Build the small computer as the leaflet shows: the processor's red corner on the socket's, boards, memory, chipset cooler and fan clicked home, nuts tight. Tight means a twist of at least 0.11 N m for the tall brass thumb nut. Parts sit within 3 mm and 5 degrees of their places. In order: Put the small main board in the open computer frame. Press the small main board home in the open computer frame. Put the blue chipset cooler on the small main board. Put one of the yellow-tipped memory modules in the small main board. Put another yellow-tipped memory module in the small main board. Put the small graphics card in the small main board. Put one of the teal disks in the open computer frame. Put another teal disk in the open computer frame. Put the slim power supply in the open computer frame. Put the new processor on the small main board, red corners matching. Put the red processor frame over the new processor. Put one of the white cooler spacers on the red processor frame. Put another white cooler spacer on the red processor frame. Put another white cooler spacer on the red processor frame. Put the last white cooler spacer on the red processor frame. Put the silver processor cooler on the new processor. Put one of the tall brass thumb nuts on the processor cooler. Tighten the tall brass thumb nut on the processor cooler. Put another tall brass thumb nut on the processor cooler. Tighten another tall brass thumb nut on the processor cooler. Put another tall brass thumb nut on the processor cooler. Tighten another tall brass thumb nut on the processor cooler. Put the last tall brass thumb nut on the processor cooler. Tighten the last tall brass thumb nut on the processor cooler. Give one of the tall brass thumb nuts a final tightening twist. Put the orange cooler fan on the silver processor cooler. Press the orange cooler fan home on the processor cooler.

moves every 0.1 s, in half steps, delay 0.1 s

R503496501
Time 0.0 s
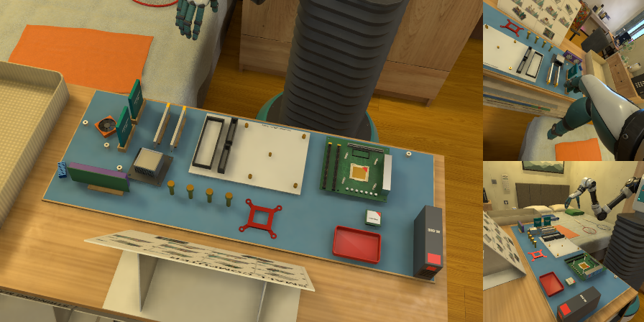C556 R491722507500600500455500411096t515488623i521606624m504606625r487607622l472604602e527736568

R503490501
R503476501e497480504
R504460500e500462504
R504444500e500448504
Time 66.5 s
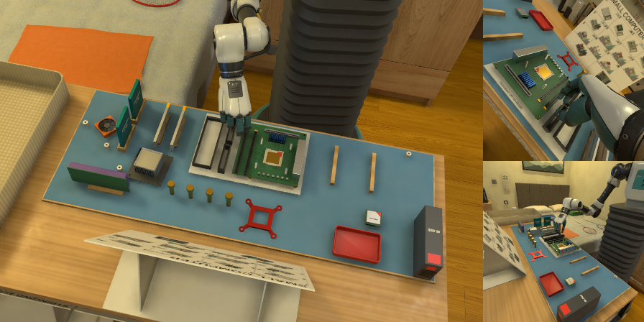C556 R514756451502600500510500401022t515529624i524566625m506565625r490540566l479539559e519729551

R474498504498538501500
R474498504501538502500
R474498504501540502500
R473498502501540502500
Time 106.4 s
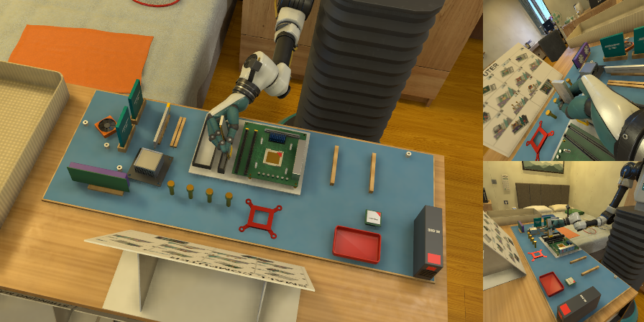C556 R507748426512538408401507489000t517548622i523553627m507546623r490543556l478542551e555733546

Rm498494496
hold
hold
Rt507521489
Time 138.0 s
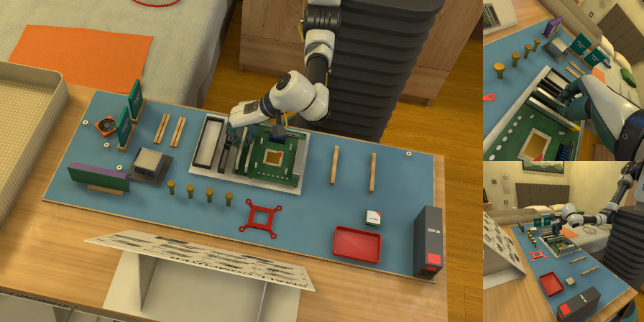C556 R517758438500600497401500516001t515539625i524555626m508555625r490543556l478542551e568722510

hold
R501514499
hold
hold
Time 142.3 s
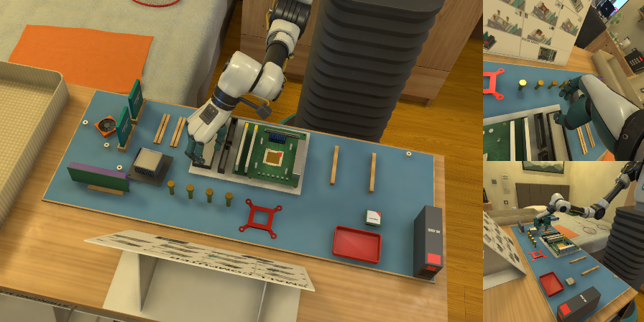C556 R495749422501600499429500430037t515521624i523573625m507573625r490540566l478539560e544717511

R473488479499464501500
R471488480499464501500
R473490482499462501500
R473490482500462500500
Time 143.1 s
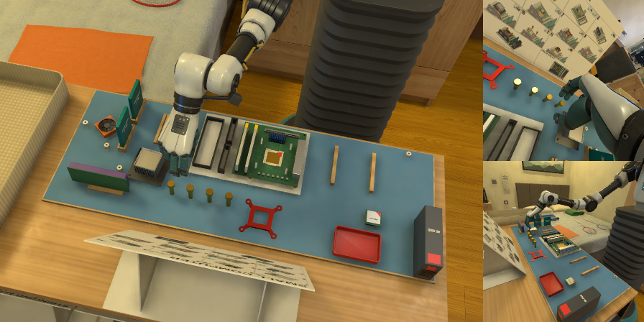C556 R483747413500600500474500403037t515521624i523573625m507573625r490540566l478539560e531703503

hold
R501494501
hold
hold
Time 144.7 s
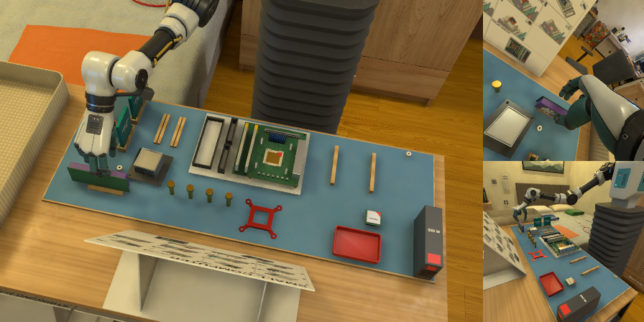C556 R435746412500600499480499402037t515521624i523573625m507573625r490540566l478539560e484702502

B504482499
B502493500
hold
hold
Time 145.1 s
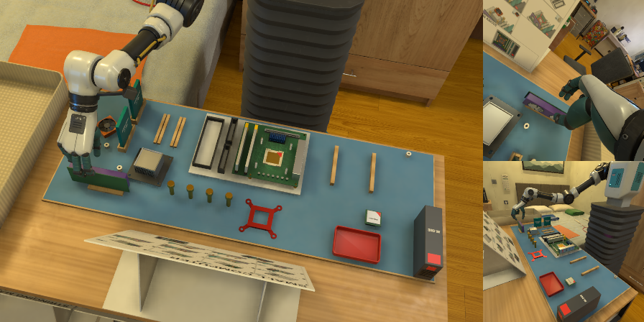C556 R430746412500600499480499402037t515521624i523573625m507573625r490540566l478539560e479702502

hold
hold
hold
hold
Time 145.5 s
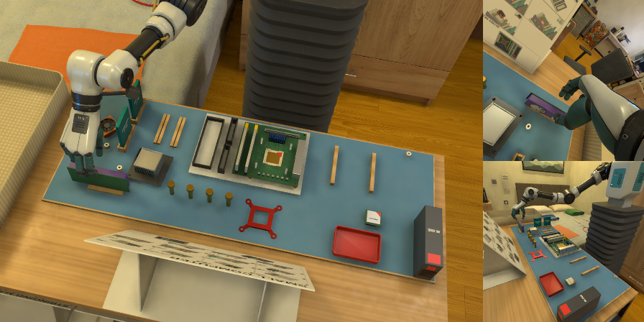C556 R430746412500600499480499402037t515521624i523573625m507573625r490540566l478539560e479701502

hold
hold
hold
R503498503
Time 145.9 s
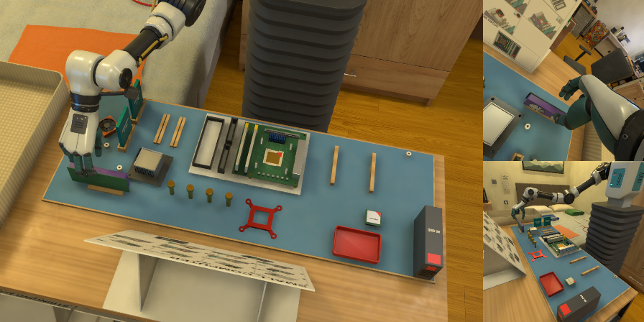C556 R431746412500600499480499402037t515521624i523573625m507573625r490540566l478539560e479702502

R500508503
R498516504
R500516503
R503508503
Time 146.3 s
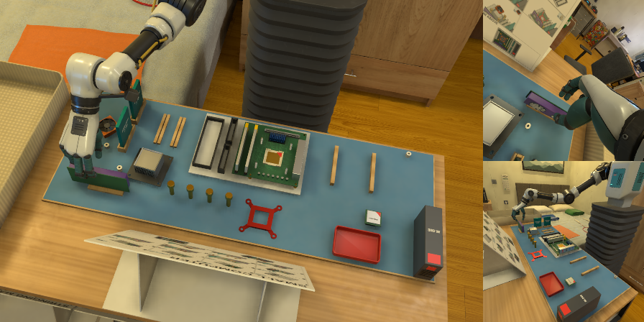C556 R430749412500600499480499402037t515521624i523573625m507573625r490540566l478539560e479701502

R504500502
R504498502
hold
hold
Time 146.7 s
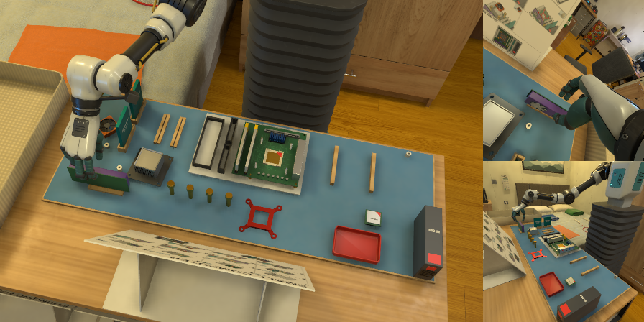C556 R430750412500600499480499402037t515521624i523573625m507573625r490540566l478539560e479702502

hold
R505514506
R507532510499498501500
R507538510
R504524504
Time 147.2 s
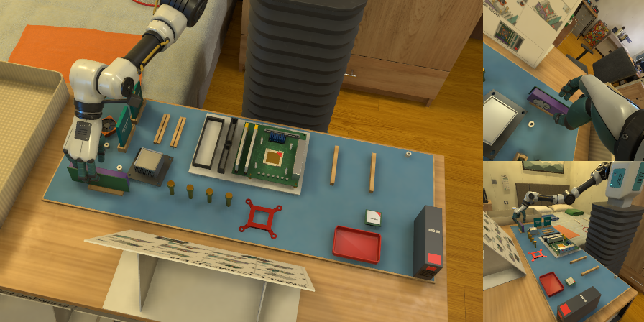C556 R430756413500600499481499402037t515521624i523573625m507573625r490540566l478539560e480703503

R504514502
R504506502
hold
R503498503
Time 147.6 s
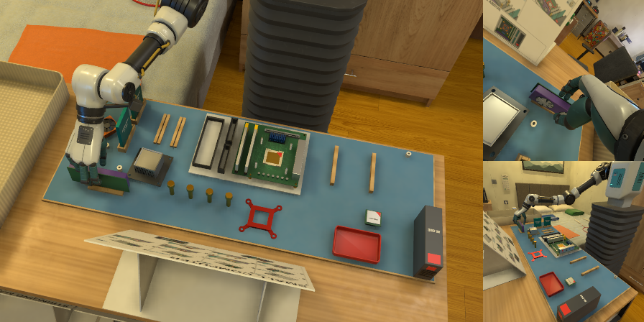C556 R431758413500600499481499402037t515521624i523573625m507573625r490540566l478539560e480703503

hold
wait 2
Rt500505500i500495500m500496500
hold
Rt500505500i500495500m500496500
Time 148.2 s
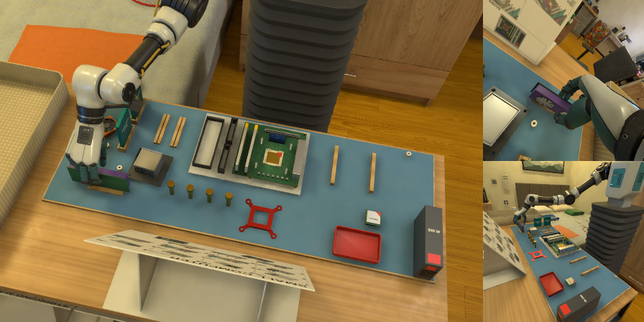C556 R431758413500600499481499402031t515524624i523569625m507570625r490540566l478539560e480703503

Rt500504500i500495500m500496500
Rt500504500i500495500m500496500
Ri500495500m500496500
Rt500504500i501500500m500496500
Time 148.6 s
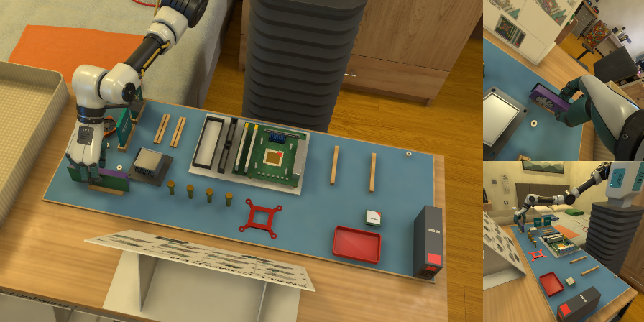C556 R431758413500600499481499402021t516529624i524564625m507565625r490540566l478539560e480703503

Ri500501500m500496500
Rt499504500m500496500
Rt499504500m499500500
Rt500502499i500498499m499499499
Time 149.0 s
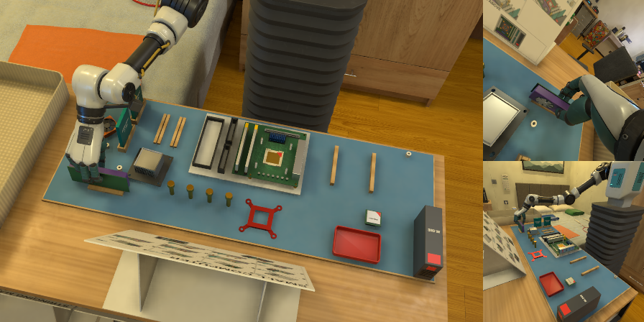C556 R431758413500600499481499402018t515532625i524565625m507563626r490540566l478539560e480703503

Rt501508498i499495499m499495498r500500498l500501498
Rt501513496i499492498m500491497r500500497l501500497
Rt502515495i499492498m500491497r500500497l501501497
R501488501t502515495i499492498m500490497r500500497l501501497
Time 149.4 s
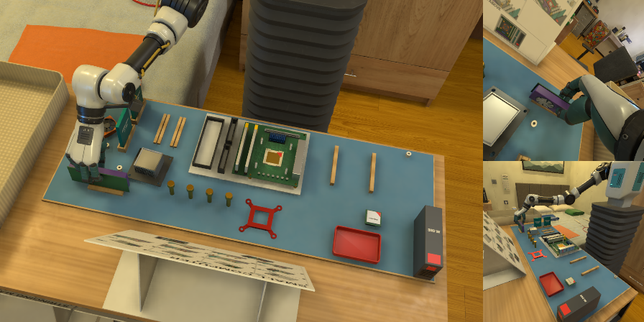C556 R431758413500600499481499402014t515533624i523563625m506562625r490540563l479539557e480703503

R503478503r500500497
R503474503t501515495m499491496r500500497l500500498
R503482503r500500497l500500498
R504488502
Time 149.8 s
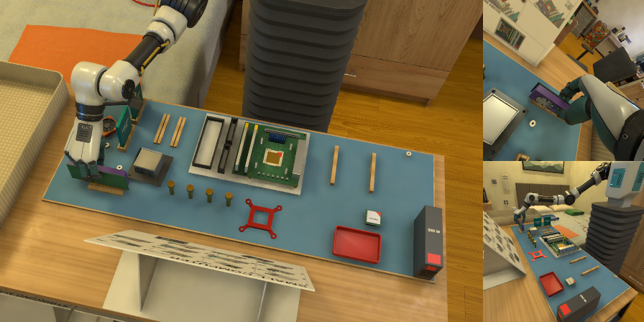C556 R431756414500600499481499402014t516533624i523563625m506562625r490540560l479540554e480704503

Rr500501497l500501498
hold
R504492502
R510476505r499501499l500501499
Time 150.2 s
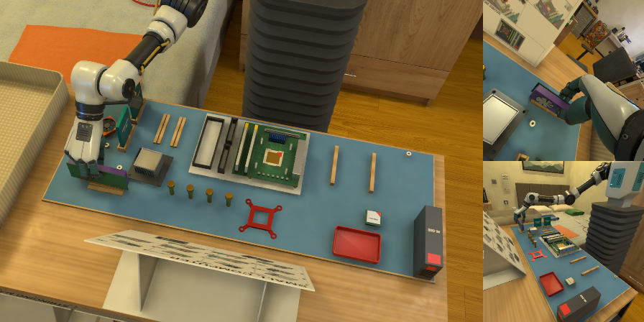C556 R431755413500600499481499402014t516533624i523563625m506562625r490541557l478541552e480704503

R518458511
R539446524
R561444537503500500500r500501499l500500499
R580450546503498500500
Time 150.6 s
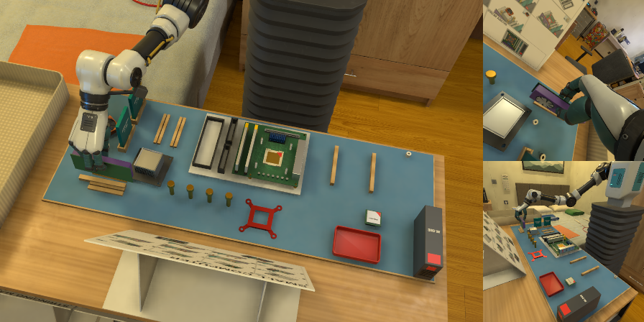C556 R438747418499600499481499402014t516533624i523563625m506562625r490542557l478542551e481710510

R588458549501498499500
R594468552
R598474554501498499500
R598480554
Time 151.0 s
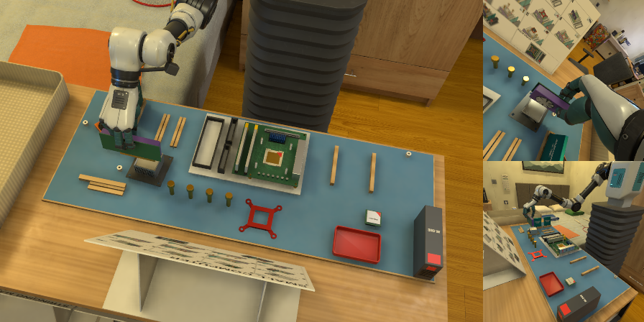C556 R456740428499600499482499402014t516533624i523563625m506562625r490542556l478542551e488721520

R598484554504498499500
R599490556
R595494554
R579500545
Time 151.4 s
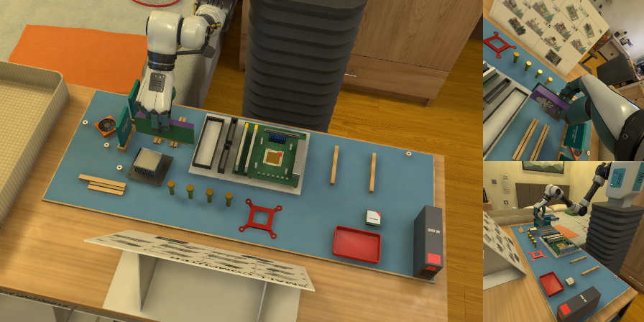C556 R475738439499600501482500402014t516533624i523563625m506562625r490542556l478542551e503728527

R557504532501498499500
R532506517
R517506506
R507502502
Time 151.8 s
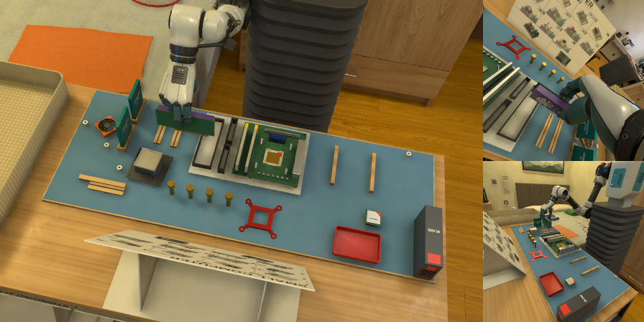C556 R482740444500600501483501401014t516533624i523563625m506562625r490542556l478542551e511731530

Rt500516495r500501500
hold
hold
hold
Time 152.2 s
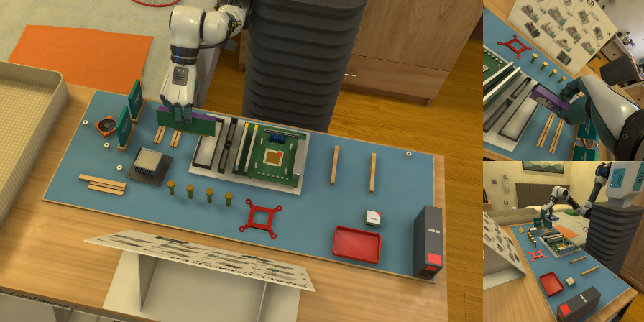C556 R483740444500600501483501401014t515533624i523562625m506562625r490543556l478542551e512731530

hold
B498505500
B495513500
B491522500
B487530500
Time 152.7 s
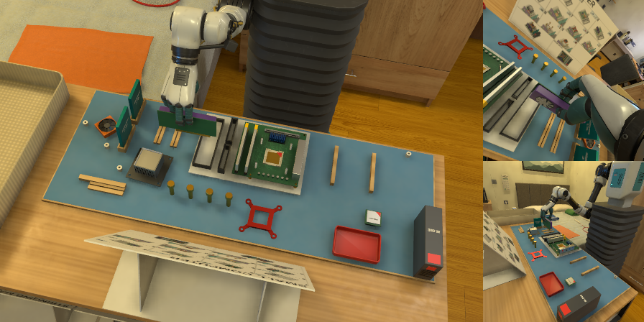C556 R485741444501600501483501401014t515533624i523562625m506562625r490543556l478542551e518731531

B484538500
B482543501
B480547501
B479549500
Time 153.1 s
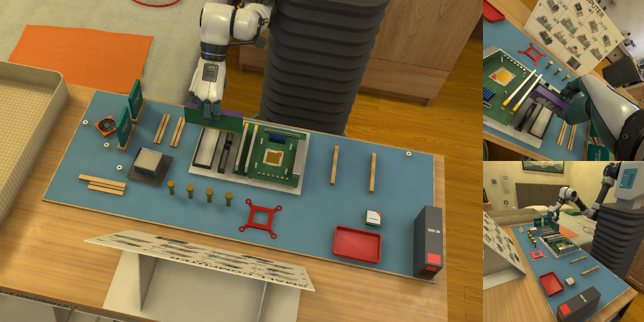C556 R505740448500600501483501401014t515533624i523562625m506562625r490543556l478542551e537731535

B479549500
B480547500
B482544500
B484539500
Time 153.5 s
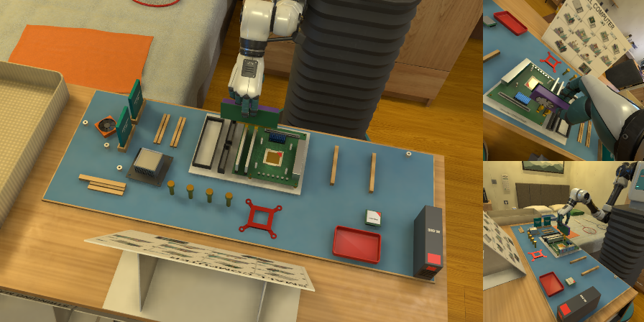C556 R527740453500600501483501401014t515533624i523562625m506562625r490543556l478542551e557731540

B486531501
B490523500
B494515500
hold
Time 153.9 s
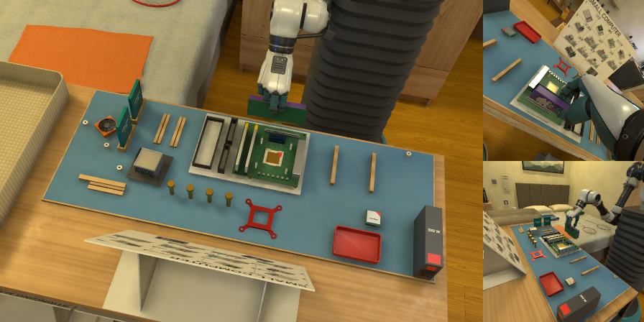C556 R541740456500600501483501401014t515533624i523562625m506562625r490543556l478542551e569731542

hold
hold
hold
hold
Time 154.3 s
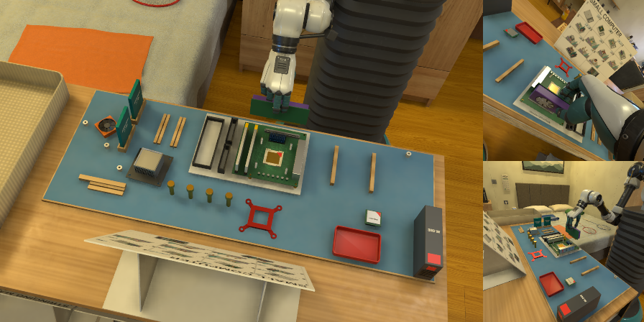C556 R540740455500600501483501401014t515533624i523562625m506562625r490543556l478542551e569731542

hold
hold
hold
Rt499516495
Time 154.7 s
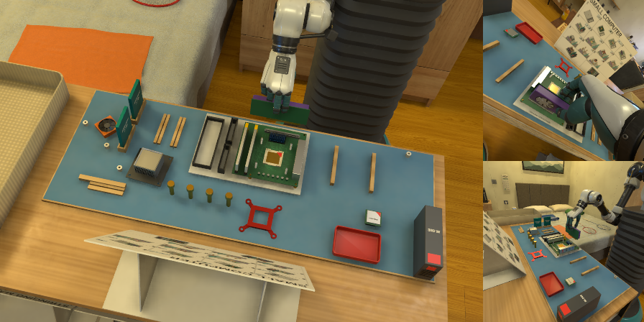C556 R541740455500600501483501401014t515533624i523562625m506562625r490543556l478542551e569731542

hold
hold
R506506500
R508524500
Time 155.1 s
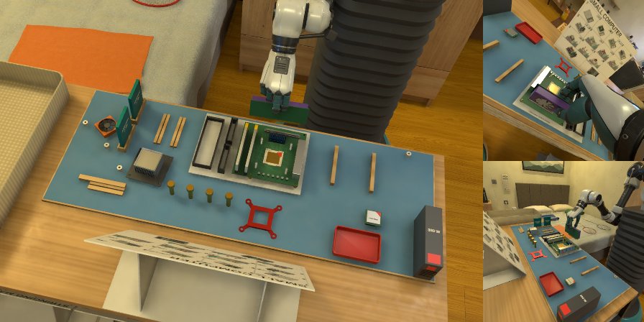C556 R541740455500600501483501401014t514533624i523562625m506562625r490543556l478542551e569731542

R508538500
R506540500
R503530500
R503516500
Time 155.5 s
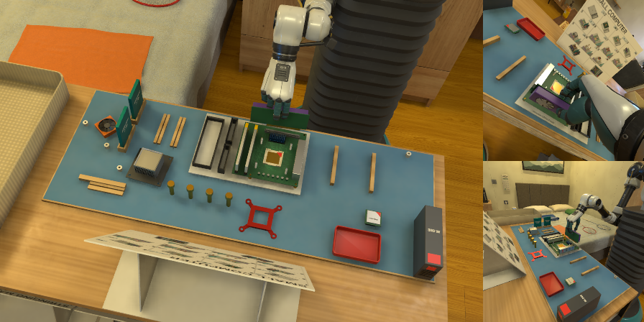C556 R542749455500600502483502401014t514533624i523562625m506562625r490543556l478542551e571732545

R501504499t502516494m500491496
hold
R501496501
hold
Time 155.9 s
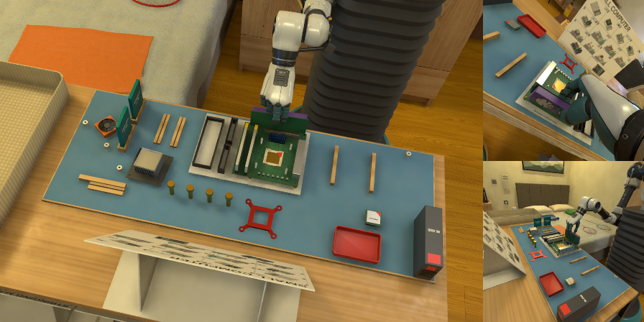C556 R541750455500600501483501401014t514533624i523562625m506562625r490543556l478542551e571732546

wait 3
R503498500500502500500
R504502499499506501500
R504504499499510501500
R503506500
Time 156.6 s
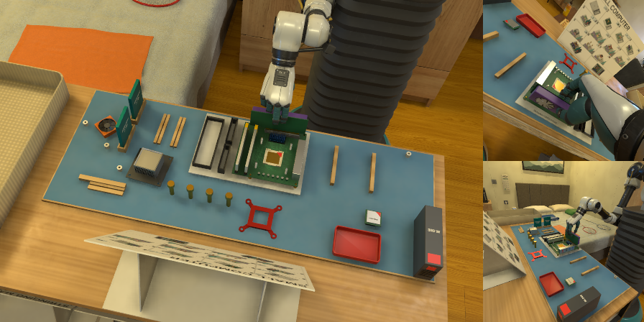C556 R541751455500600501481501402014t514533624i523562625m506562625r490543556l478542551e573732546

R503506500
R501508501
R503506500
R503508500
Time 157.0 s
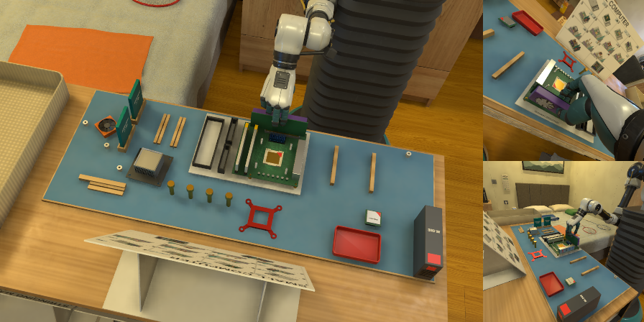C556 R542753455500600501479500402014t514533624i523562625m506562625r490543556l478542551e574732547

R503496500
hold
R501496499
hold
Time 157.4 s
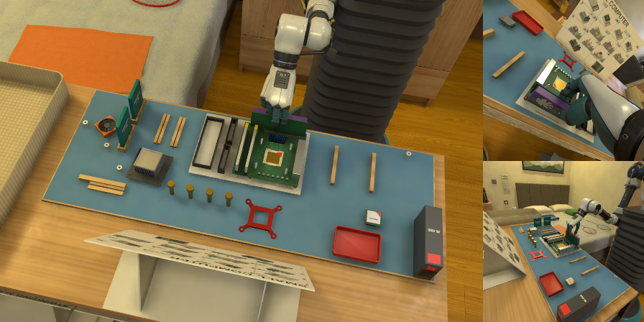C556 R542753455500600501479501402014t514533624i523562625m506562625r490543556l478542551e574732547

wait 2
R501498499
R501502499
R503504500
R503508500
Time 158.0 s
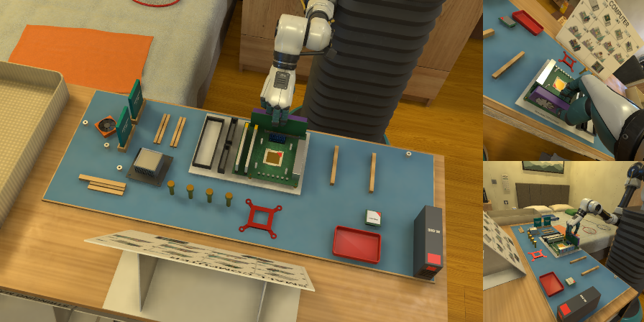C556 R542753455500600500479500402014t514532624i523561625m506561625r490543556l478542551e574732547

R501496499
hold
hold
hold
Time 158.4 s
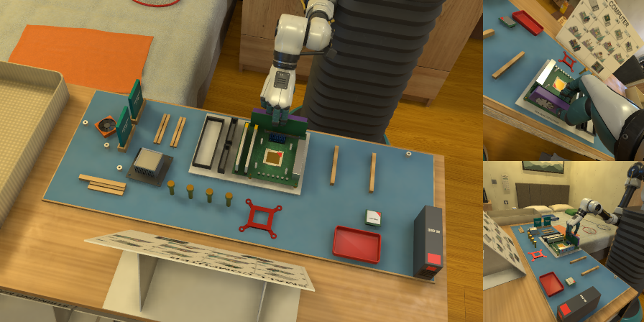C556 R542753455500600501479501402014t514532624i523561625m506561625r490543556l478542551e573732546

hold
hold
R503490500
R503482500t503517495m500492497
hold
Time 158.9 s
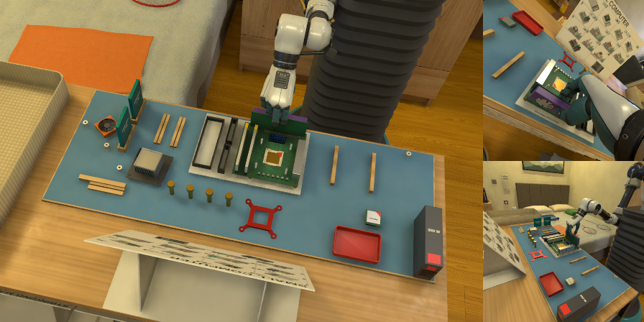C556 R542752455500600501479501402014t515533624i523562625m506562625r490543556l478542551e574732546

R501490501
hold
hold
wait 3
R503496500500498503500
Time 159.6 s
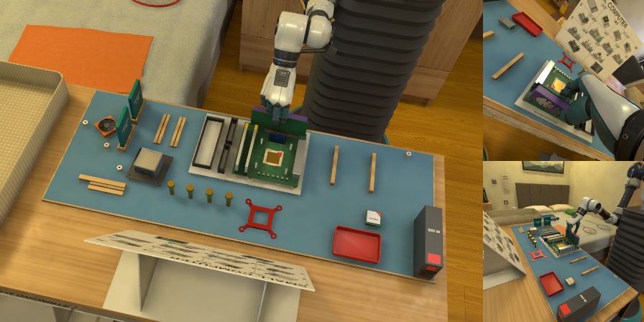C556 R542751455500600501479501402014t516533624i523562625m506562625r490543556l478542551e573732546

R501498499500496503500
R501502499500496503500
R501504501
R503506503
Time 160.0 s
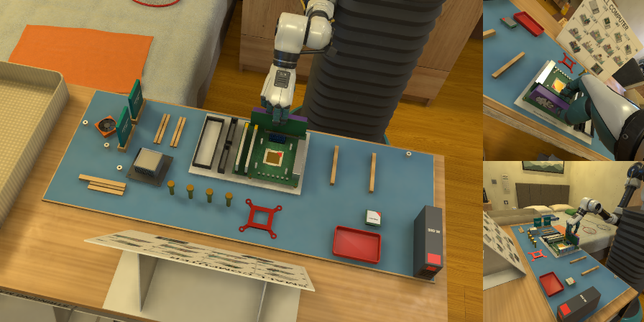C556 R541751454498600500481500402014t516533624i523562625m506562625r490543556l478542551e573732546

R503496500t501516495
hold
R501496499
hold
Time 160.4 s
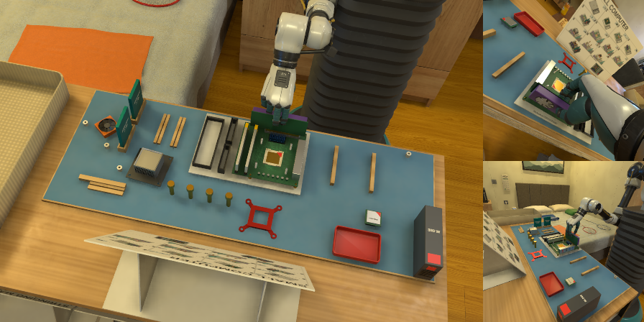C556 R541751454498600501481500402014t515533624i523562625m506562625r490543556l478542551e573732546

hold
hold
hold
R503500500
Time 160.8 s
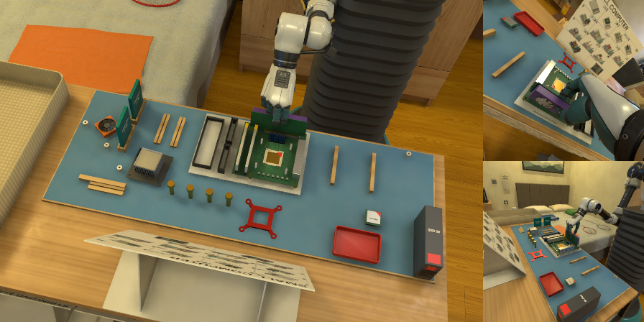C556 R541751454498600501481500402014t515533624i523562625m506562625r490543556l478542551e573732546

R503504500
R501506501
R501506501
R503508500
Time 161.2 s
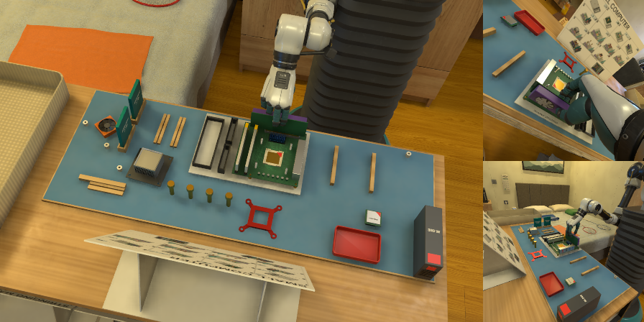C556 R541753455498600501481500402014t515533624i523562625m506562625r490543556l478542551e574732547

R501496499
hold
hold
hold
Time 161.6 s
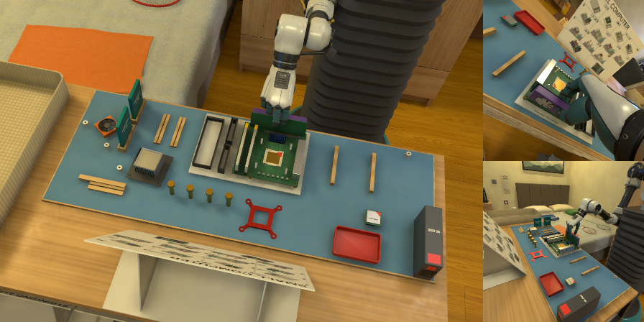C556 R541753455498600501481500402014t515533624i523562625m506562625r490543556l478542551e573732546

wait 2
R501490499
R501484499
R501484499
R503490500
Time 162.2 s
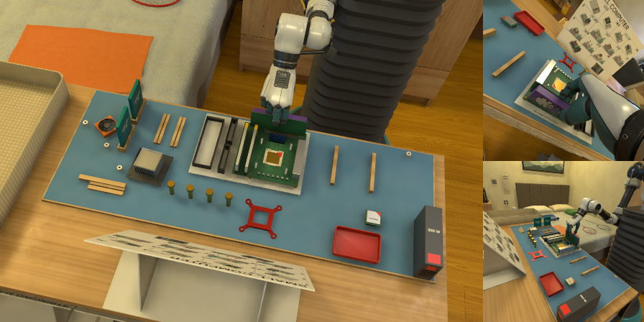C556 R541751454498600501481500402014t515533624i523562625m506562625r490543556l478542551e573732546

hold
hold
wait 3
R501496501500498500500
R501498501
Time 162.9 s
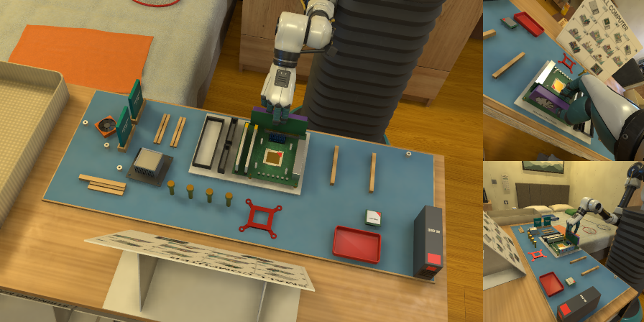C556 R541751454498600501481500402014t515533624i523562625m506562625r490543556l478542551e573732546

R501502501503498500500
R501506501
R501506501
R501508501
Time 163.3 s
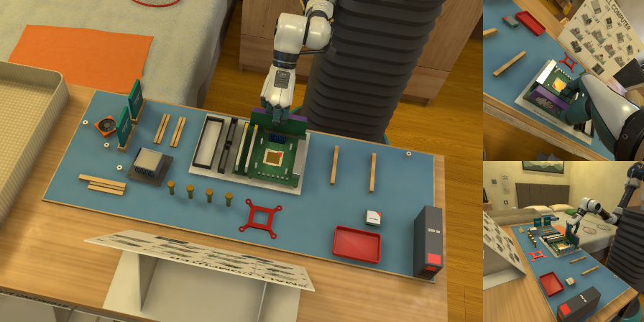C556 R541752455498600502482501402014t516533624i523562625m506562625r490543556l478542551e573732546

R501494501
R500494500
hold
hold
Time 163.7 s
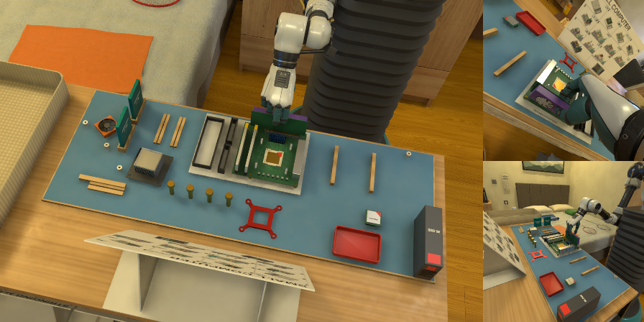C556 R541752455498600502482501402014t516533624i523562625m507562625r490543556l478542551e573732545

hold
hold
R501498501
R501502501
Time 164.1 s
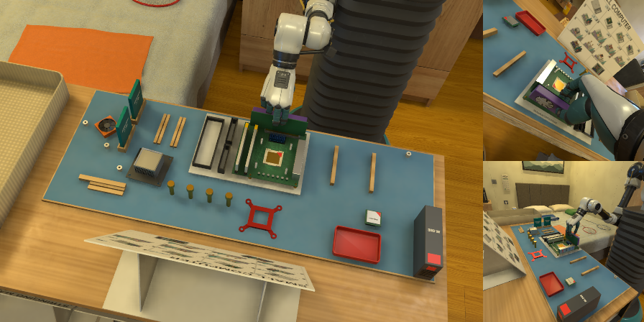C556 R541752455498600502482501402014t516533624i523562625m507562625r490543556l478542551e573732545

R501506501
R501510501
R500496500
Rt500516495
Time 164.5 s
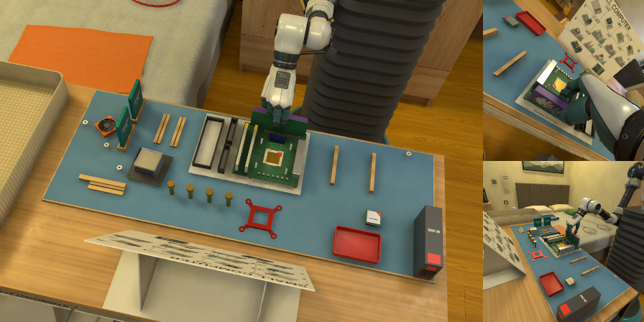C556 R542752455498600502482501402014t516533624i523562625m507561625r490543556l478542551e573732546

hold
hold
hold
hold
